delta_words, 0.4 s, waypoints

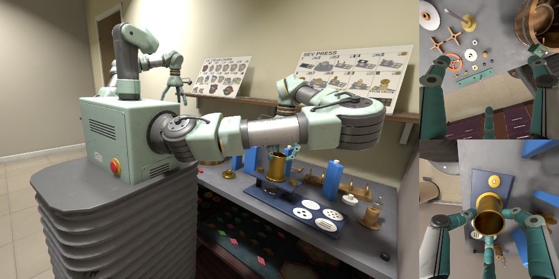R 262 245 652, -1 100 -1, 93 1 37, 50, tips 0 -34 146, 29 17 146, -28 17 146. L -200 118 1158, 0 100 0, 80 0 -60, 142, tips 0 82 147, 71 -41 147, -71 -41 147. Base. Camera 1213, 1 28 96, 100 -4 0

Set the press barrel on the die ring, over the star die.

R down 6 tipright 1 close 15t500521492i473484487m525486488 L right 0 B500500500
